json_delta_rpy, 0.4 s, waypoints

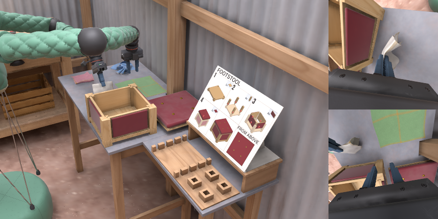R 799 -263 211, 0 0 -100, 100 -1 0, 37. L 646 -186 125, -1 -54 -84, -1 84 -54, 3. Base. Camera 43 -1941 1103, 42 74 -53, 87 -49 1

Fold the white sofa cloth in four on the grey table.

{"right": {"position": {"x": -0.1, "y": 0.1, "z": 0.0}}, "left": {"position": {"x": -9.5, "y": -25.6, "z": -3.2}, "rotation": {"roll": -9.5, "pitch": 0.1, "yaw": -0.1}, "grip": 0.05}, "base": {"forward": -0.2, "left": 0.0, "turn_left": 0.0}}
